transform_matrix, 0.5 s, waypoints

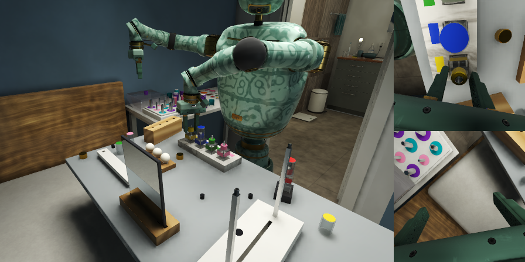R 377 -465 1056, -1 0 -100, 42 91 0, 110. L 368 -68 887, 1 -1 -100, 96 -29 1, 36. Base. Camera 946 617 1275, -61 -68 -41, -75 66 2
right matrix: -0.907 0.421 -0.010 0.377 0.421 0.907 0.004 -0.465 0.011 -0.001 -1.000 1.056; gripper: 0.110
left matrix: 0.285 0.958 0.007 0.368 0.958 -0.285 -0.006 -0.068 -0.004 0.008 -1.000 0.887; gripper: 0.036
base: 0.000 0.000 0.000

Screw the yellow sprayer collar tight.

right matrix: -0.907 0.421 -0.010 0.377 0.421 0.907 0.004 -0.465 0.010 0.000 -1.000 1.056
left matrix: -0.721 0.693 0.005 0.368 0.692 0.721 -0.004 -0.068 -0.007 0.001 -1.000 0.888
